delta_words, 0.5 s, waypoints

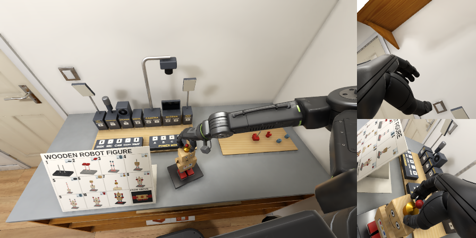R 32 516 307, -7 99 -10, -84 0 54, 31, tips 13 17 105, 20 60 106, 5 61 106, -8 34 56, -18 33 50. L -441 170 242, 1 59 80, 26 77 -58, 50, tips 13 -8 104, 17 -71 106, 3 -70 105, -11 -71 102, -23 -72 92. Base. Head -12 48. Camera 1599, 0 74 67, 100 0 0

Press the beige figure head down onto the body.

R right 1 down 3 near 3 cw 2 close 13t500501500i500488500m500488500r500500500l500500501 L right 0t500500500i500500500m500499500r500500500l500500500 B500500500
